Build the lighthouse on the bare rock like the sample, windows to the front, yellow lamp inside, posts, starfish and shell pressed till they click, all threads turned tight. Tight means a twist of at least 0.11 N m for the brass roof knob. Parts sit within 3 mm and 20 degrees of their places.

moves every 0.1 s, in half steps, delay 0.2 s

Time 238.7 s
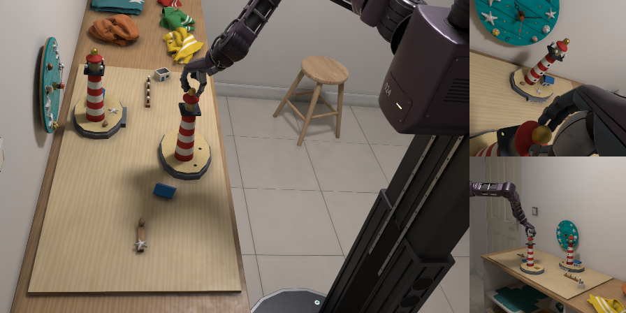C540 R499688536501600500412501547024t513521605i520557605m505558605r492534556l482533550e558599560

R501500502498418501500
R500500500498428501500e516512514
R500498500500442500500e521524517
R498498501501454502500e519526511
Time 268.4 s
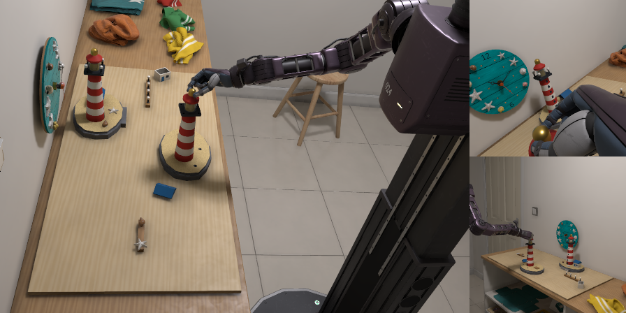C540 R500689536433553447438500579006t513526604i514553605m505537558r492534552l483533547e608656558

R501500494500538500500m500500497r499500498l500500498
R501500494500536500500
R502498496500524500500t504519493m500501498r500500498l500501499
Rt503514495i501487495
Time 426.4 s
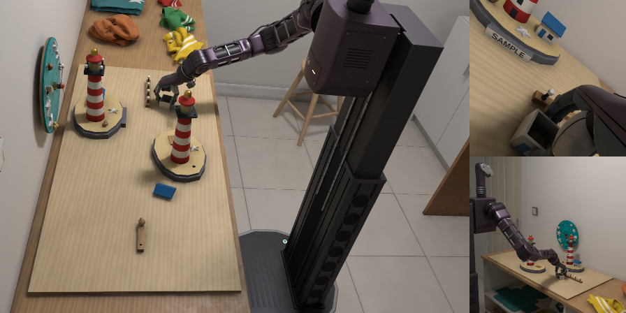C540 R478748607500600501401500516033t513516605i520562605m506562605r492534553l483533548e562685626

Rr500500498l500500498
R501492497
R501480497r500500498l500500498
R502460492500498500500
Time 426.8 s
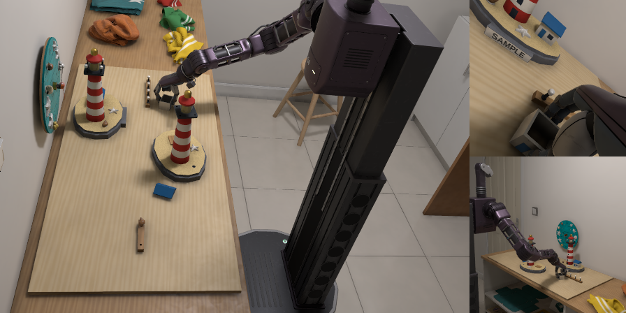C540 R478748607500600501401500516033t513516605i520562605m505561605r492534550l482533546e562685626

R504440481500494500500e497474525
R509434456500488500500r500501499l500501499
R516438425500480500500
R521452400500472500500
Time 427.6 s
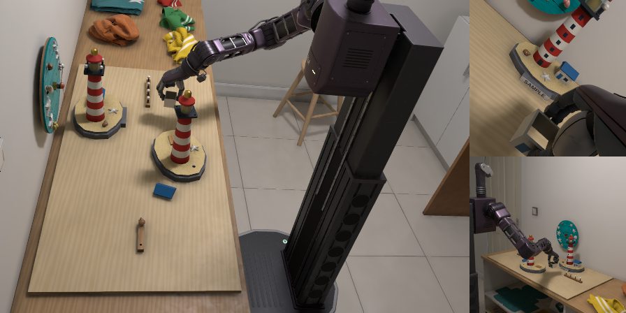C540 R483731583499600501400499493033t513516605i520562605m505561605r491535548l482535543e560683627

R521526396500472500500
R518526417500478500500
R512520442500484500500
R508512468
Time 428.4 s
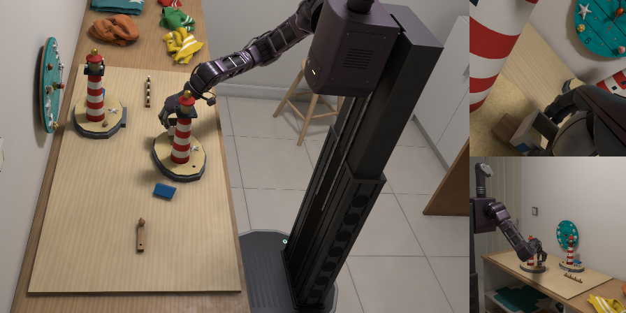C540 R488737559500600501404500471033t513516605i520562605m505561605r491535547l482535543e557691615

hold
hold
R502502492
R505504482500498500500
R508510471500496500500t499511498m500494498r500501499
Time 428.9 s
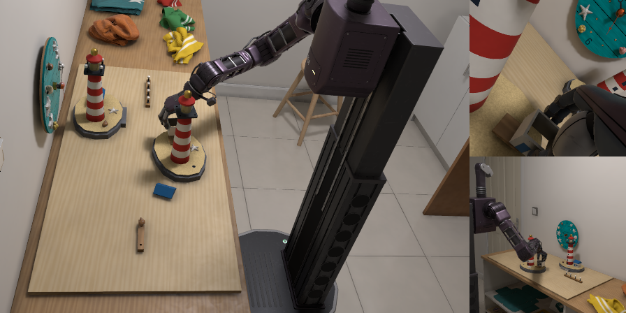C540 R488737558500600501405500470033t513516605i520562605m505561605r491535547l482535543e556691615

R508512468501494502500
R507514474e497506488
R506514484
R503512493
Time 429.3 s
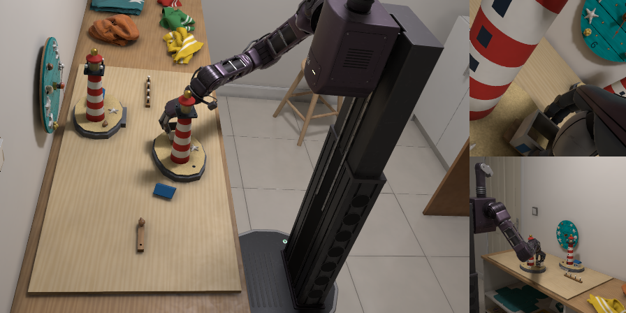C540 R489739553499600501406500467033t512515604i520561605m505561605r491536547l482535543e556693612

R501508497
hold
Rt502512498
hold
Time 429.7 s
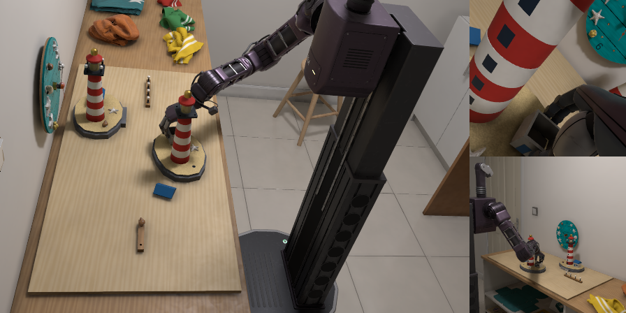C540 R490741552499600501406499467033t511515604i520561605m505561605r491536547l482535543e556693611

hold
R501496497
R500490500
R497486507
R495484515500502500500
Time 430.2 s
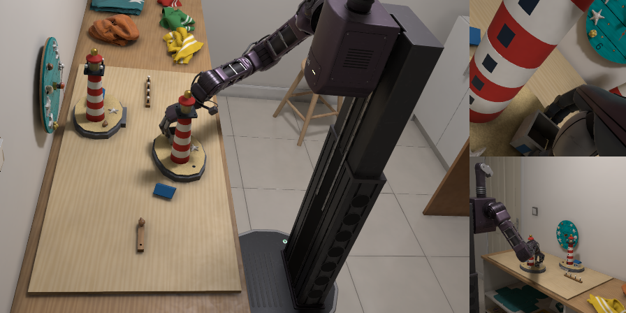C540 R490740552499600501406500467033t512515604i520561605m505561605r491536547l482535543e556693611

R492486522500504500500
R491488523500504500500
R491490523500504500500
R493492519
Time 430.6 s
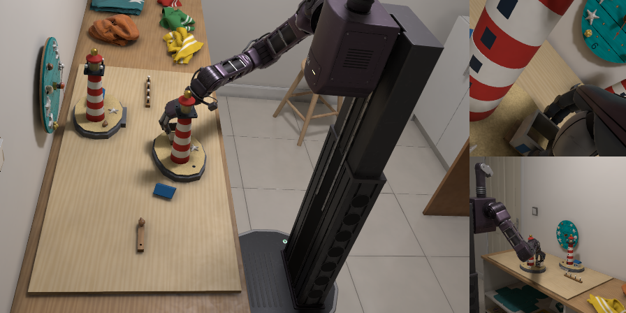C540 R489738555499600501405500468033t512515604i520561605m505561605r491536547l482535543e556692613

R497494509500502500500
hold
hold
hold
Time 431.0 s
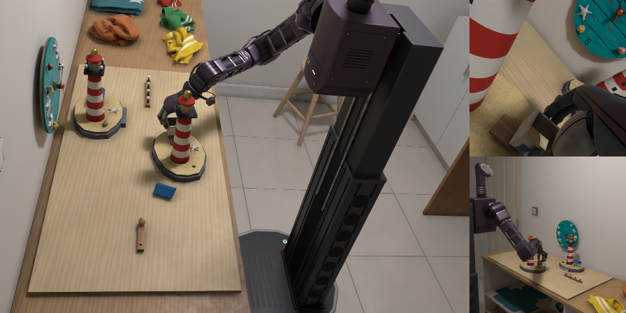C540 R487736559499600501405500470033t512515604i520561605m505561605r491536547l482535543e556690616

R503504491
R507508481
R512512471
R512512466500498500500
R510514472
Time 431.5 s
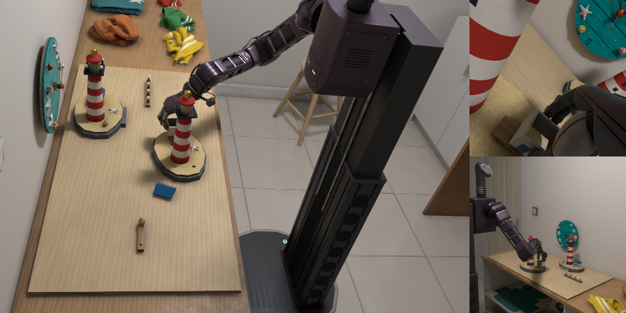C540 R488737557499600501405500470033t512515604i520561605m505561605r491536547l482535543e556692613

R507516481
R503514491
R502510496
hold
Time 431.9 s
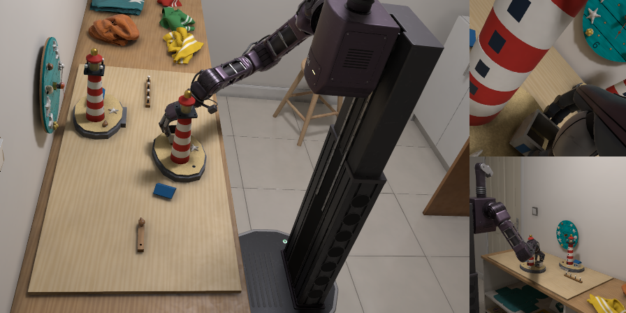C540 R490740552499600501405500469033t512515604i520561605m505561605r491536547l482535543e556694610

hold
hold
R501502497
R501506497t501509498i499496499m500496499
Rt500503500i500499500m500499500
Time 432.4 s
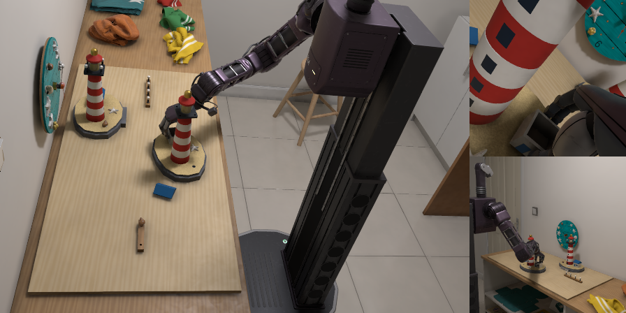C540 R490741552499600501405500469033t512515604i520561605m505561605r491536547l482535543e557694610

Rt500499500i500501500m500501500
Rt500497500i500503500m500503500
Rt500495500i500505500m500505500
Rt500493500i500507500m500507500r500499503l500499503
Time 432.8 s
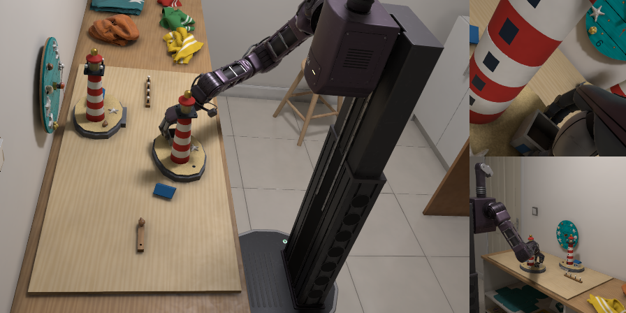C540 R490742552499600501405500469035t512514605i520562605m505562605r491536547l482535543e557694610

Rt500496500
Rt500499500r500498506l501499505
R502498499r500499503l500500503
R502486499l500500502
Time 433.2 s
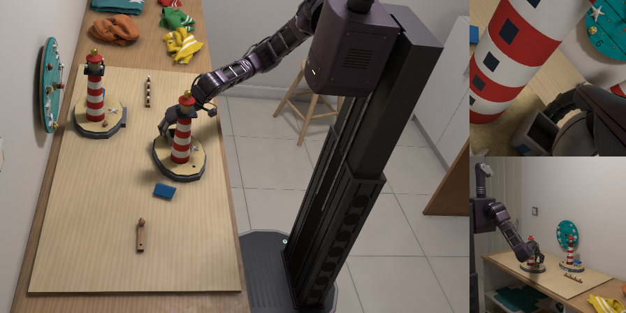C540 R490742552499600501405500469048t512508605i520569605m505569605r491535549l482534545e557694610

R500472500500502500500r500500502l500500501
R498448508500508500500l500500501
R498428518500516500500t500494500i500506500m500506500
R497416533500526500500r500500502l500500501
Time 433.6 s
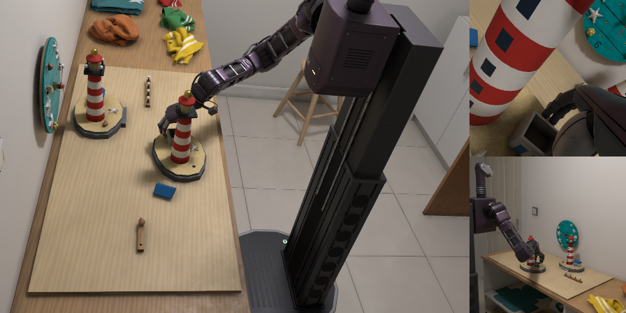C540 R490739552499600501405499470049t512509605i520570605m505570605r492534553l482534548e556694610

R496414541500534500500e480472527
R494420539500534500500e435418561
R494430535500530500500e397358583
R494440539501530497500l501499501e391326578
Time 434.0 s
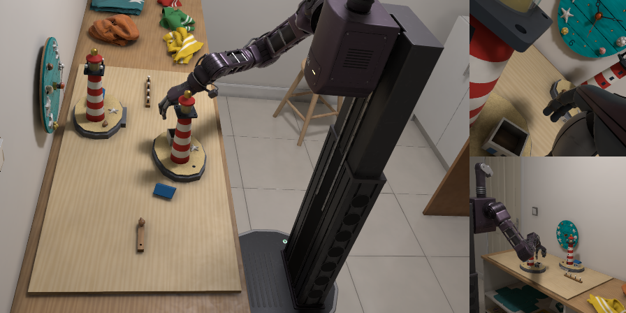C540 R489724558499600500401499485059t512503605i520575605m505575605r492534555l481534549e555691614

R497442543501530497500e412326552
R498438542501532497500e433338529
R499430543501534497500e449344514
R497424547501536497500e468350509
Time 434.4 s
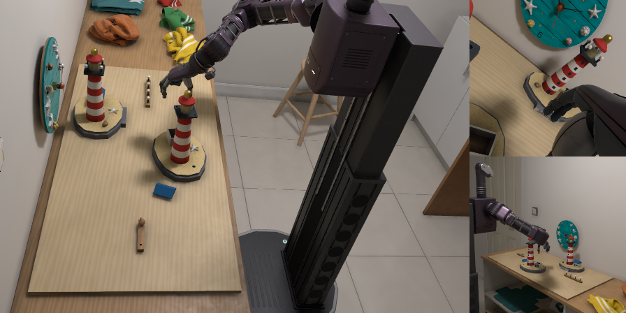C540 R488710566499600500400499508060t512503605i520576605m505576605r492534556l482533550e533654629

R494414554502540499500
R494410554502542499500e497362499
R496410553502542499500e509370499
R495410551502542499500e518380495
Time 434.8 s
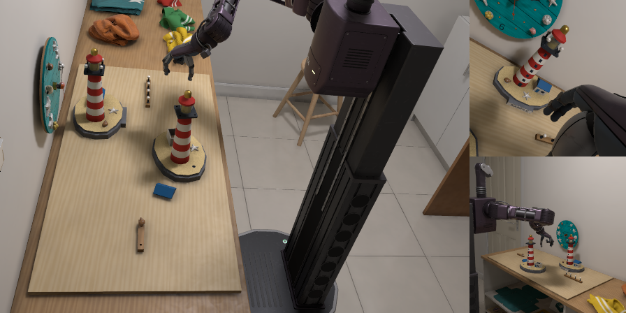C540 R487695576500600500406499533060t512503605i520576605m505576605r492534556l482533550e529627630

R495414548502540499500e526398495
R493420545500538500500e529412493
R495432537500532500500e527428494
R497452525502522499500e518454495
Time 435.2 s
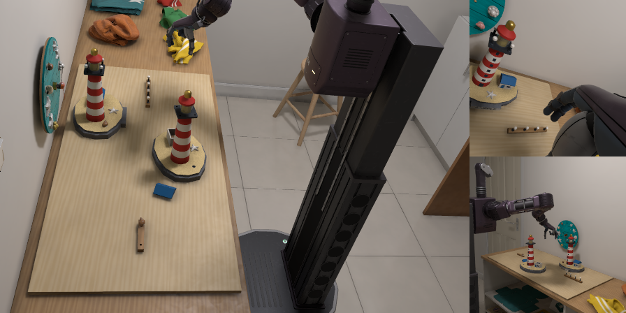C540 R486678586500600500418500558060t512503605i520576605m505576605r492534556l482533550e533606629

R499472513502512499500e511472495
R499486506
hold
hold
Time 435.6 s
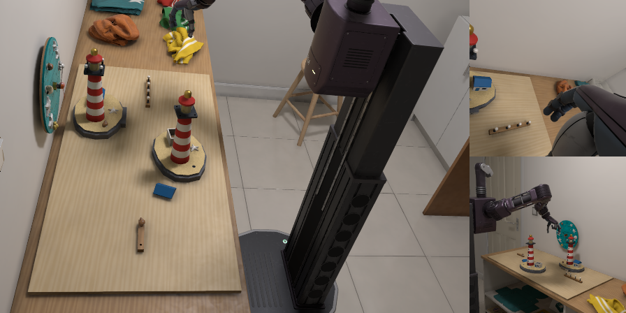C540 R485670591500600500427500568060t512503605i520576605m505576605r492534556l482533550e536599628

hold
hold
B500504500
B500510500
B500519500
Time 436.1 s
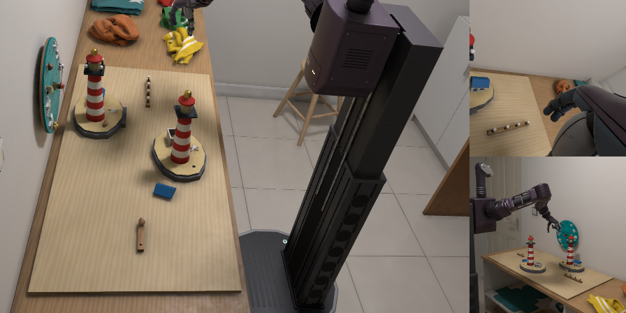C540 R485669592500600500427500568060t512503605i520576605m505576605r492534556l482533550e536599628

B500527500
B500535500
B500542500
B500547500
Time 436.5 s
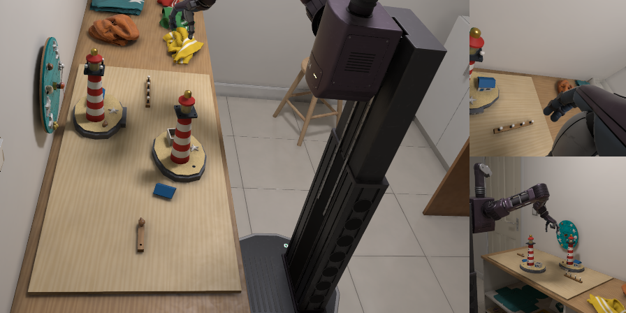C540 R486669585500600500427500568060t512503605i520576605m505576605r492534556l482533550e537599621

B500553500
B500559501
B500563501
B500567500
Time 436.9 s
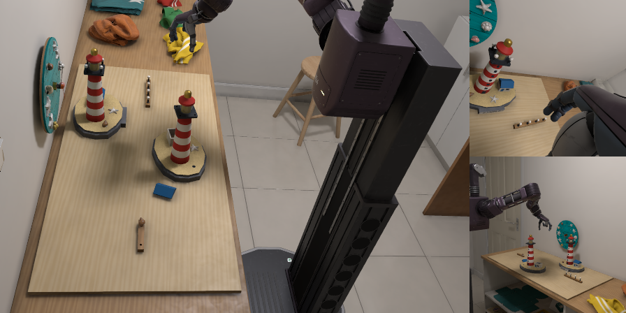C540 R488669564500600500427500568060t512503605i520576605m505576605r492534556l482533550e539599601

B500569500
B500571500
R502500499 B500572500
B500571500
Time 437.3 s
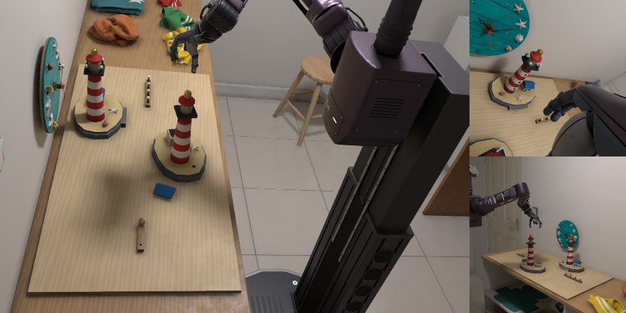C540 R492669532500600500427500568060t512503605i520576605m505576605r492534556l482533550e543599565

B500569501
B500566501
B500564500
B500561500
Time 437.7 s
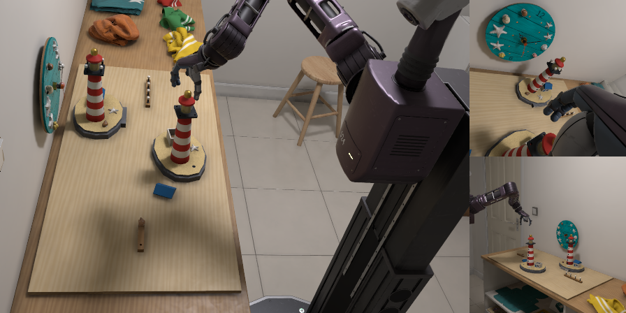C540 R495669501500600501427500568060t512503605i520576605m505576605r492534556l482533550e546599535

B500557500
B500550500
B500544500
B500537500
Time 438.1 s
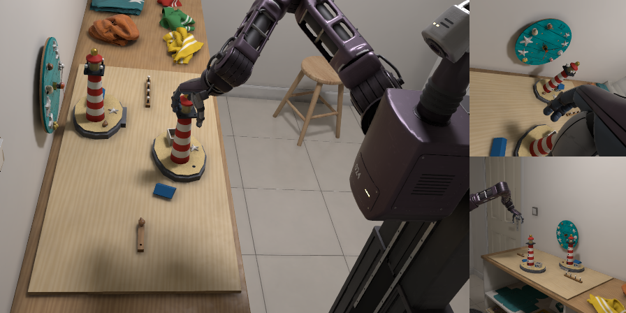C540 R498669475500600501427500568060t512503605i520576605m505576605r492534556l482533550e549599510

B500530500
B500522500
B500514500
hold
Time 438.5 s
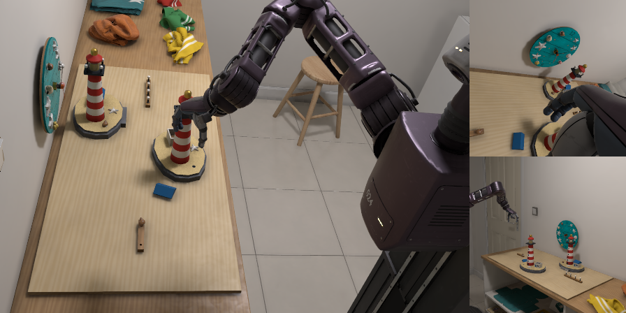C540 R500669461500600501427500568060t512503605i520576605m505576605r492534556l482533550e550599499

hold
hold
hold
hold
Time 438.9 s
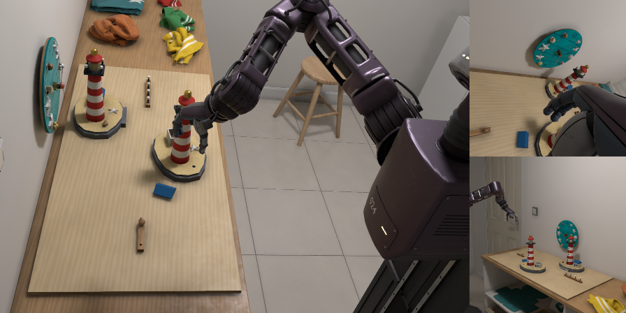C540 R500669459500600500427500568060t512503605i520576605m505576605r492534556l482533550e551599495

hold
hold
hold
hold
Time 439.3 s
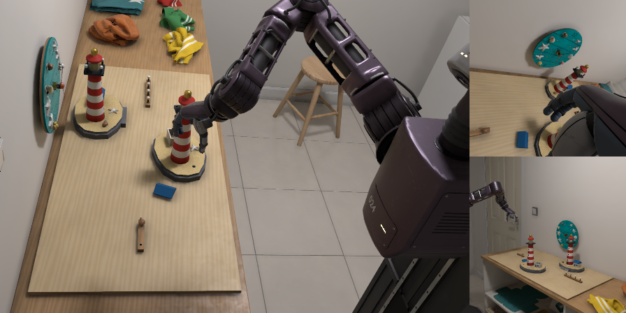C540 R500669458500600501427500568060t512503605i520576605m505576605r492534556l482533550e551599495

hold
hold
R501508502500504500500
R501520509500508500500
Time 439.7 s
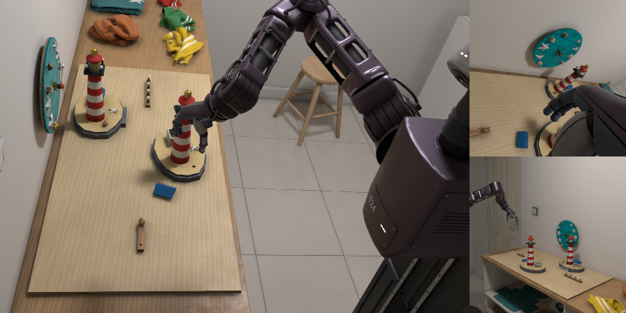C540 R500669458500600500427500568060t512503605i520576605m505576605r492534556l482533550e551599495

R499538520500516500500
R498556530500524500500
R496574538500532500500
R496584545500536500500e475542495
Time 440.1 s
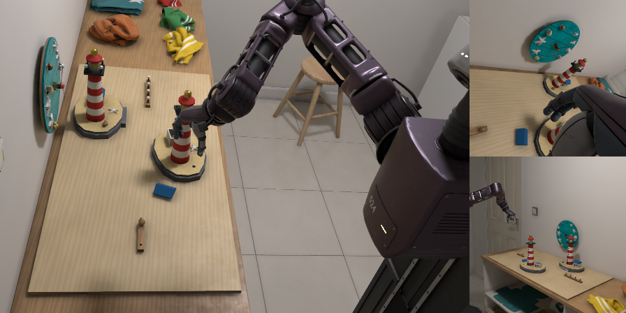C540 R500675461500600500432500573060t512503605i520576605m505576605r492534556l482533550e550601495

R495588548501538502500e476540492
R495588548501538502500
R494588547501538502500
R495590548500540500500
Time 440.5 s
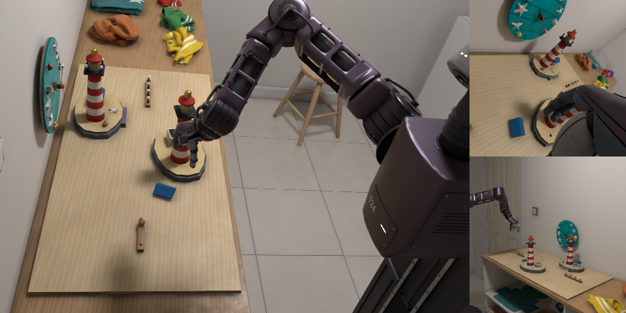C540 R499691471500600500452500588060t512503605i520576605m505576605r492534556l482533550e545609495

R495590548500540500500
R497590547500538500500e479554485
R497588547501538502500e481566486
R497588547501538502500
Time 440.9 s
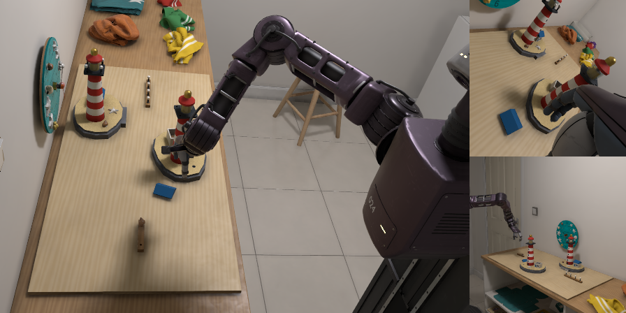C540 R498709480501600500477500597060t512503605i520576605m505576605r492534556l482533550e540620493

R495588548501538502500
R494586547500538500500e500584488
R497580543500534500500
R499568539501530502500
